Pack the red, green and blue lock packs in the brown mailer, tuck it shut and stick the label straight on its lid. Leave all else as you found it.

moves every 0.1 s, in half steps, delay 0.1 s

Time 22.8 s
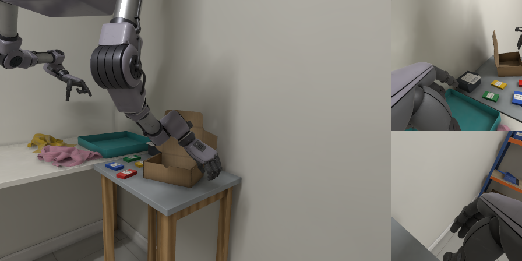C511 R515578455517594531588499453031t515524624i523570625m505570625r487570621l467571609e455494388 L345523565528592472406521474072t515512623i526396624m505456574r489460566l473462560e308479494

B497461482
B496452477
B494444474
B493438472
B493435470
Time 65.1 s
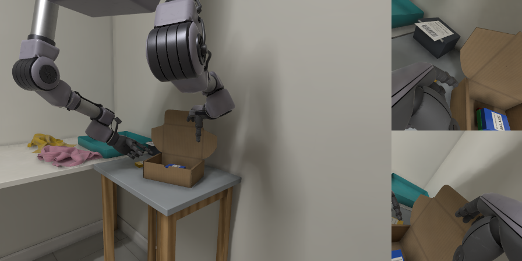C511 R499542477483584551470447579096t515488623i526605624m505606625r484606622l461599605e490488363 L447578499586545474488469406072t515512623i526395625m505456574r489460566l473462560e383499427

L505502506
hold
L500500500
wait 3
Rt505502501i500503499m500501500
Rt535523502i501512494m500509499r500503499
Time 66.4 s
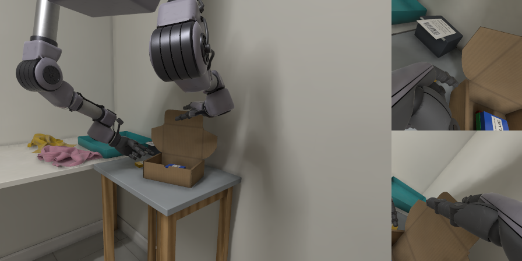C511 R498539478483582555466443575045t578579588i529636606m505644610r481633609l458611597e492488362 L448578500587544475489468406072t515512623i526395625m505456574r489460566l473462560e384499428

Rt488512494i501505495m500506494r499509491
Rt496504498i500501498m500502497l499503496
Rt495503499i500500499
Rt494503499i500500499
Ri501505494l500502498
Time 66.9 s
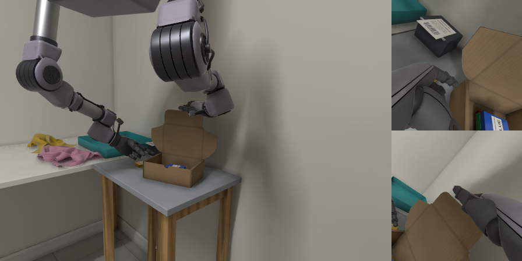C511 R498539478483582555466443575028t558602575i530638603m505653602r480644598l457618590e492488362 L448578500587544475489468406072t515512623i526395625m505456574r489460566l473462560e384499428

Rl499504495
hold
hold
Ri500499500
hold
hold
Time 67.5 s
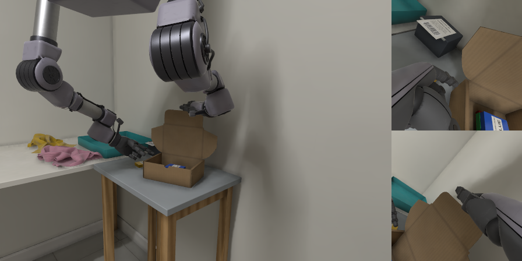C511 R498539478483582555466443575028t555604574i530640601m505653602r480645598l456620589e492488362 L448578500587544475489468406072t515512623i526395625m505456574r489460566l473462560e384499428

Ri501505494
hold
hold
hold
Ri500499500
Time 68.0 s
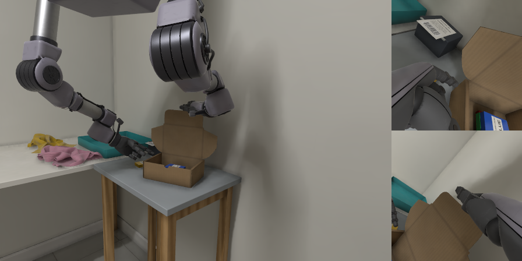C511 R498539478483582555466443575028t555604574i530641600m505653602r480645598l456620589e492488362 L448578500587544475489468406072t515512623i526395625m505456574r489460566l473462560e384499428

R500502508 L503504503498502499500
R501510532 L516516511498508499500
R505516556502502499500i501505494 L524524519500512500500
R508516567 L522528517502512501500
R506514558502500499500 L513526506500510500500
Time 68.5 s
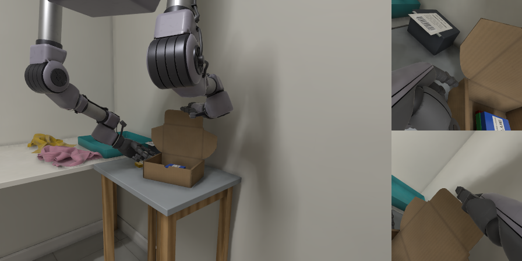C511 R499542488484581556467442575028t555604574i530640602m505653602r480645598l456620589e488493372 L452583503585543469483468407072t515512623i526395625m505456574r489460566l473462560e387501436

R503510532 L504516499
hold
Lt497496501
Ri500499500 Lt496496501
Ri500503496 Lt495496501
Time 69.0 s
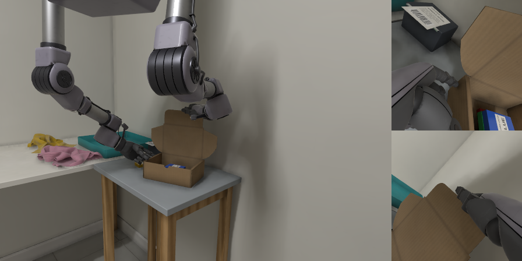C511 R499543492484581556466442574028t555604574i530640601m505653602r480645598l456620589e488495376 L453585503584543467481467408074t518515622i526395624m505456574r489460566l473462560e387502439

Lt495495501
Lt494495501
R502500499 Lt494494501
Ri500499500 Lt493494501
Ri500503496
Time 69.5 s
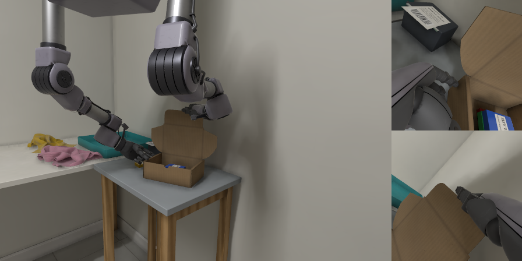C511 R500543492484581556466442574028t555604574i530641601m505653602r480645598l456620589e488495376 L453585503584543467481467408074t518514622i526395624m505456574r489460566l473462560e387502439

Lt493493501
Lt492493501
hold
L501502498504500501500t491493501
Ri500499500
Ri500503496 Lt491494500
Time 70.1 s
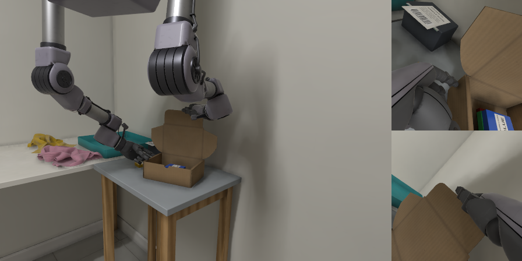C511 R500543492484581556466442574028t555604574i530641600m505653602r480645598l456620589e488495376 L453584502584543467481466408072t517513623i526395624m505456574r489460566l473462560e387502439

hold
Lt491494500
R499506498 Lt490494500i500501500
R497512495
R496518491i500499500
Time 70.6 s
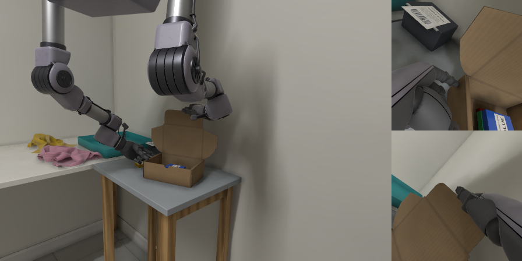C511 R500544492484581556466442574028t555604574i530641600m505653602r480645598l456620588e488495376 L453584502584543467481466408072t516513622i526395624m505456574r489460566l473462560e388502439

R496520486 Li500503500
R494516479502500501500 Lt490494500i500504501
R491512472502500499500i501505494 Li500505502
R488512469502500499500m500500501 Li500506502
R486514469504500499500 Li499508502
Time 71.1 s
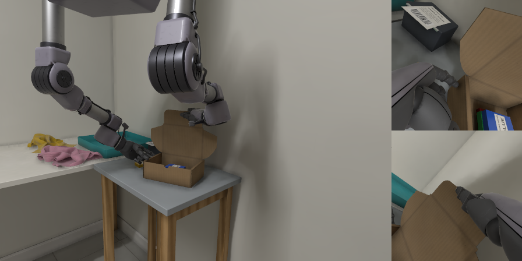C511 R498548488485581557466441574027t555604574i530638604m505654601r480645597l456620588e489494373 L453584502584543467481466408071t516513622i526396624m505456574r489460566l473462560e388502439

R488522469507500496500 Lt489493501i499508502
R489534468510500495500m500499502 Li499508502
R488542469509500496500r500497503 Li499509502
R490550470506498495500i500499500m500496506 L499504496t490492501i499509502
R493558475504498495500i500503496m500494508r501494508l500502497 Li499509502
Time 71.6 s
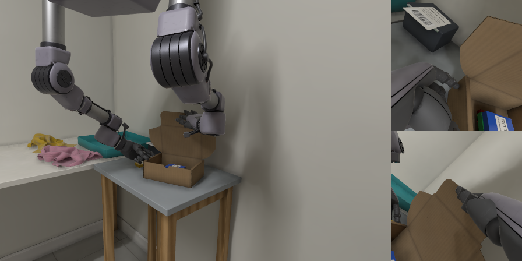C511 R495553480487574566465434567031t555604574i530640601m505660594r479649591l456621587e493490367 L453584503584543468482466408072t515515622i525400626m505456574r489460566l473462560e388502438

R495564480501500496500m500492510r501492510 Li499510502
R495566488499500498500m500491511r501491511l501497503
R497556495501500498500m500493508r501494507l500500498 Lt489492500
R499546498i500499500m500493507r500496504l500501497
R500534500i500503496r500502499l500502496
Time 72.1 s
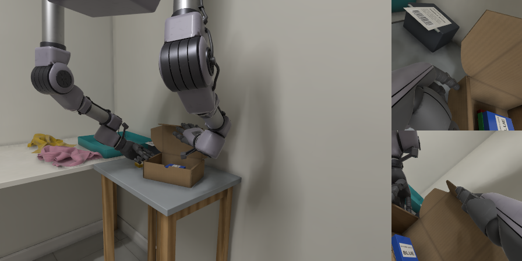C511 R494565476489570570462432563028t555604574i530641601m505652603r480642600l456621587e495493371 L453584503584543468482466408070t515514622i525402626m505456574r489460566l473462560e388502438

R502504501m500496503r500501499l500501496
R501472502494500500500m500498502r500502498
R504442499491500502500l500501497
R511422499491500504500m500499502l500500501
R523420492492500506500i500499500r500501499l500501501
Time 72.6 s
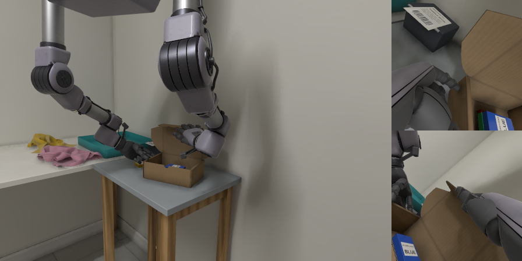C511 R494560476488573568463434565026t555604574i530641600m505650605r480644598l456622583e494490366 L453584503584543468482466408067t515513622i525405627m505456574r489460566l473462560e388502438

R536430485498500508500i500503497m500501499l500499502
R555456476502500513500m500503497 Li500502500
R577484472505500518500m500504496
R596524478503506518500i500500499 Li500501500
R604554487502510515500i500500499
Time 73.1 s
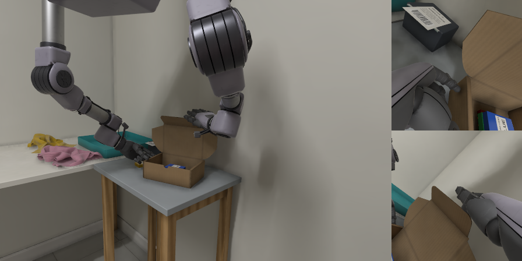C511 R505548472481572567469431566029t555604574i530642599m505652603r480645597l456622585e512483360 L453584503584543467481466408066t515512622i525406627m505456574r489460566l473462560e388502438

R597574495503518511500
R592580498502526507500i500503496
R575576501501528502500 Li500500501
R558562502500524500500
R529536500498514499500 Lt488494500i500499500
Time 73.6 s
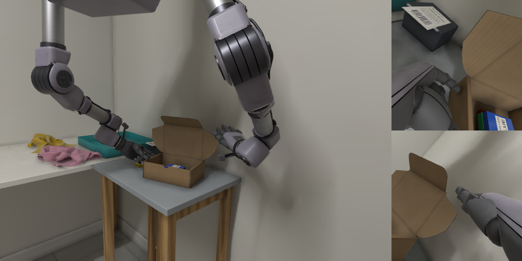C511 R532567470488569572489427568028t555604574i530640601m505654602r480645597l456622585e522489376 L453584503584543467481466408066t515512622i525406628m505456574r489460566l473462560e388502439

R509514498 Li500499499
R501502498 Li500496499
Li501493498
Li501490497
Li501489497
Li501489496
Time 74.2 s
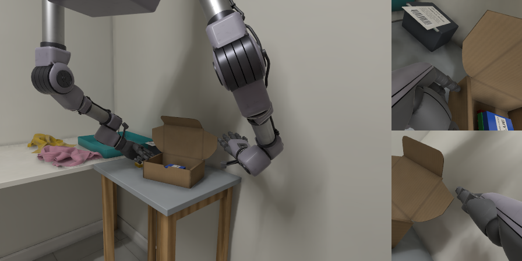C511 R534570470491569571492428569028t555604574i530640601m505654602r480645598l456622585e521490377 L453584503584543467481466408066t515512622i525405627m505456574r489460566l473462560e388502439

Rt501500500 Li501493498
Rt513490505i500497502m500490509r500497502 Lt489494500
Rt523464522i498485513m500447524r503471520l502492508
Rt511435540i497473520m500404504r507421516l510455519
Rt476413545i497471517m500406468r508402478l516423498
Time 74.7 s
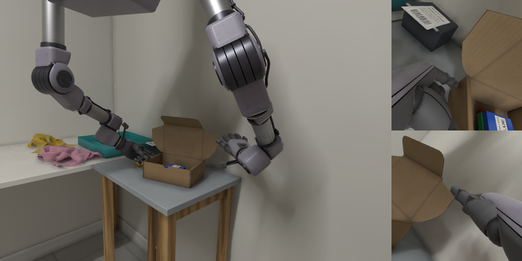C511 R534570470491569571492428569027t568594580i529634607m505639614r481638604l456620587e521490377 L453584503584543466481466408071t515512622i526395625m505456574r489460566l473462560e388502439

Rt445417531m500442450r506426450l515427471
Rt446444512i499491504r502471453l508459457
Rt467470499
Rt485488497m500499496r500500494l500499489
Rl500500496
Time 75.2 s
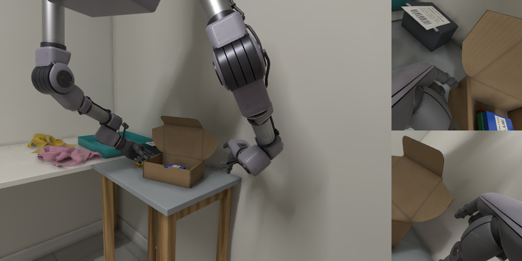C511 R534570470491569571492428569066t521493625i526604625m505544576r489540568l473537563e521490377 L453584503584543466481466408072t515512622i526395625m505456574r489460566l473462560e388502439

hold
hold
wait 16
R500504515500504500500
R499508533500508500500
R496512555500508500500
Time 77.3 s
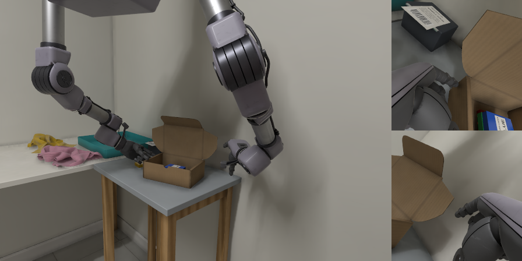C511 R534570472492569572493428569071t515488623i526605625m505543574r489540566l473537559e520491379 L453584503584543466481466408072t515512622i526395625m505456574r489460566l473462560e388502439

R492512562 Lt490494500
R481510544
R470508518
R466508488
R467508472
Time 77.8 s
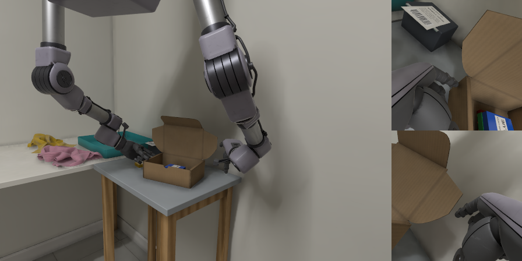C511 R530573483494569572495428569071t515488623i526605625m505543574r489540566l473537559e517495385 L453584503584543466481466408071t515512622i526395625m505456574r489460566l473462560e388502439

R465506463500496500500
R462504466500492500500
R458504473500482500500
R458502481500474500500
R462498495501468498500
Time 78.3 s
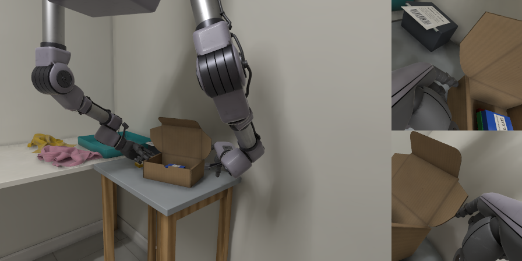C511 R521574475490569571491428569071t515488623i526605625m505543574r489540566l473537559e513494380 L453584503584543466481466408071t515512622i526395625m505456574r489460566l473462560e388502439

R465496504501466498500
R472496511500476500500
R474498509499486502500
R482500505i500502499
hold
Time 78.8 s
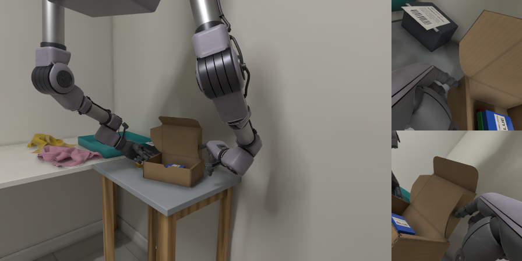C511 R511573476474569567475428564071t515488623i526604625m505543574r489540566l473537559e512495383 L453584503584543466481466408072t515512622i526395625m505456574r489460566l473462560e388502439

hold
hold
Ri501506498
Ri501507498
hold
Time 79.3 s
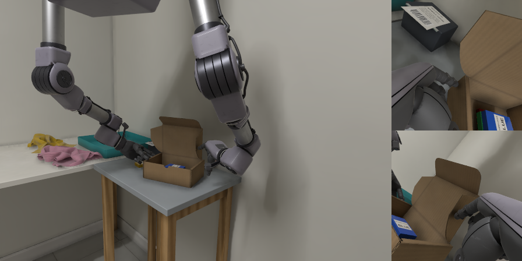C511 R511573476474569567475428564070t515488623i526601626m505543574r489540566l473537559e512495383 L453584503584543466481466408072t515512622i526395625m505456574r489460566l473462560e388502439

Ri501505498
hold
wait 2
Ri500501500
hold
hold
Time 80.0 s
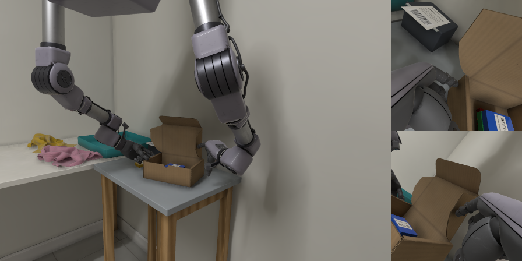C511 R511573476474569567475428564072t515488623i526607624m505543574r489540566l473537559e512495383 L453584503584543466481466408072t515512622i526395625m505456574r489460566l473462560e387502439

Ri500501500
Ri500501500
Ri500500499
Ri500501500
Ri500501500
hold
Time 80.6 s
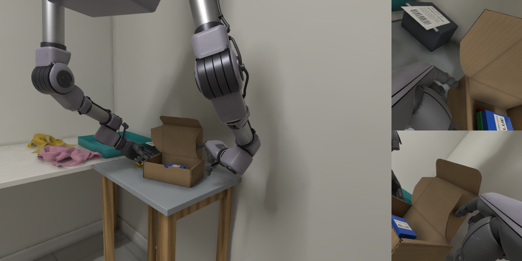C511 R511573476474569567475428564071t515488623i526605624m505543574r489540566l473537559e512495383 L453584503584543466481466408072t515512622i526395625m505456574r489460566l473462560e388502439

hold
hold
hold
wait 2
R515502490501504498500 L491492495504496501500
R535502479498510499500 L481478492504490501500
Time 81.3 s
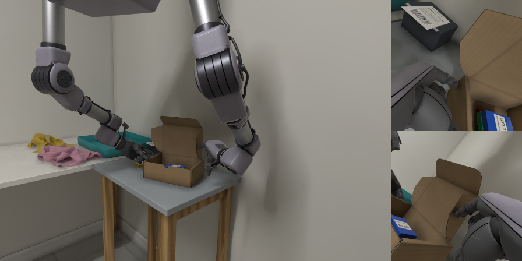C511 R511573476474569568476428564071t515488623i526605625m505543574r489540566l473537559e512495383 L453584503584543467481466408071t515512622i526395625m505456574r489460566l473462560e388502439

R549504466497516503500 L462470481506488500500
R554502466493522510500 L447468474511492499500t498498500
R545500474484520525500i500500499 L457478477525506499500t506503501
R531496486476514541500 L482488484541520502500t509505501
R524494497471510550500 L493492494551524502500t508505500
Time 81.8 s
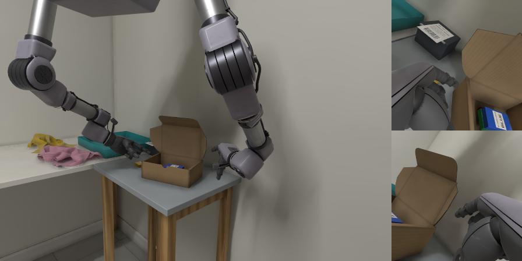C511 R524573468472572563499434575070t515488623i526603625m505543574r489540566l473537559e518491378 L443577498583549474480483403069t511510623i526395625m505456574r489460566l473462560e378499428

R518496497468508551500i500502499 L493494496553522505500
R511498497468506551500 L488494499554520507500
R506498502466506551500 L488492505556518508500
R499502502463506550500 L485492510558514509500
R493506502461508549500 L483492516557512510500
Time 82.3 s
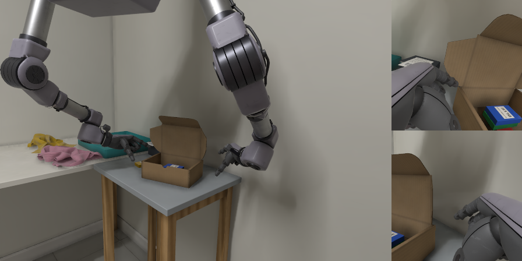C511 R525573467445569546526462589069t515488623i525600626m505543574r489540566l473537559e521490377 L441576499577562487465524409072t515512623i526395625m505456574r489460566l473462560e372498429

R486510504462512545500 L482490520556508514500
R479514508462516543500 L481488524556504514500
R466518515462520543500 L476488526558502517500
R455520520462526543500 L472486533557500519500
R446524534467530540500 L468484537554496522500
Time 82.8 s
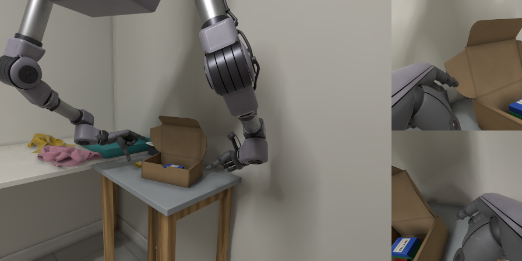C511 R517576470422553534547513587069t515488623i525600626m505543574r489540566l473537559e514494380 L434573507566571522454563437072t515512623i526395625m505456574r489460566l473462560e364497433

R445528546473530534500 L472486538550494523500
R456530552483514522500 L491492545539494518500
R476530541493498508500 L514498552524496511500
R492526527498492501500 L532504547511498505500
R495520511498492499500 L532506534
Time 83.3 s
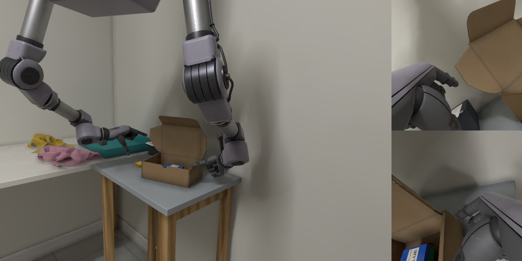C511 R508583480417543536552532579069t515488623i525600626m505543574r489540566l473537559e505499390 L432571519555570546447572455072t515512623i526395625m505456574r489460566l473462560e364498437

R498514501 L520506518
R500506500501498498500 L507502506500500500500
hold
Rt497503501
Rt496503501 L500500500
Rt496504501 L508502494
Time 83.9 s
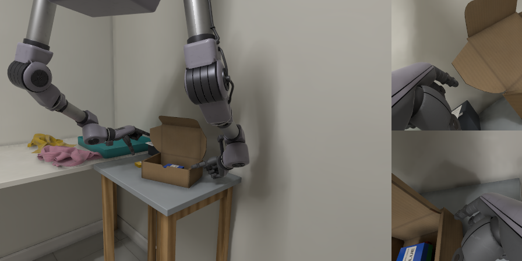C511 R508585481416544533549533581071t518486622i525600626m505543574r489540566l473537559e506500395 L436572523555569546447572455072t515512623i526395625m505456574r489460566l473462560e368500441

Rt495504501 L517504486
L517508472
Rt495505501 L510510459
Rt495505501 L504510449
L504508445500504500500
